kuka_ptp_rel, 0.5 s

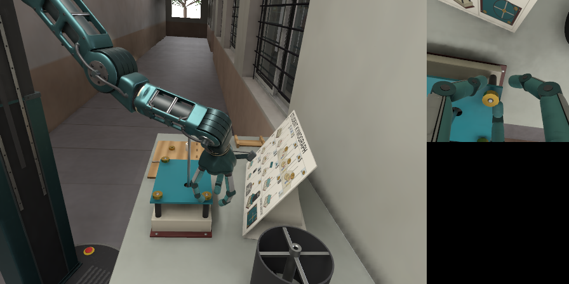R joints 2 37 41 40 -83 80, 561 55 131, -1 0 -100, 3 -100 0, 43, tips 0 -27 152, 24 14 153, -29 17 154. Torso joints 809. Base. Camera 720 -520 586, -26 86 -44, 95 32 6

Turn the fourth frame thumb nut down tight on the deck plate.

PTP_REL {A1 1.75, A2 -9.81, A3 17.41, A4 -0.13, A5 -7.00, A6 3.64}
GRIP(38.7)
SET_thumb({thumb_x 0.0, thumb_y -0.9, thumb_z 0.5})
SET_middle({middle_x 0.1, middle_y -0.1, middle_z -0.8})
SET_base({forward -0.1, left 0.0, turn_left 0.08})
